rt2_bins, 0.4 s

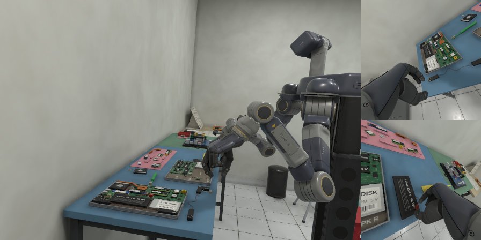R 461 -239 33, 0 1 -100, 70 -71 -1, 10, tips 15 29 124, 15 65 125, 7 43 74, -10 40 66, -22 40 59. L 433 429 155, 0 0 -100, -98 -20 0, 26, tips 15 -26 124, 23 -67 125, 7 -67 125, -10 -40 66, -22 -39 59. Base. Camera 431 1204 404, 17 -98 -11, -98 -18 7

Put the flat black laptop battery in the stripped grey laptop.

0 128 128 147 128 128 128 229 128 128 128 128 128 128 128 128 128 128 128 128 128 128 128 128 128 128 128 128 128 186 128 128 128 128 128 128 128 128 128 128 128 128 128 128 128 128 128 128
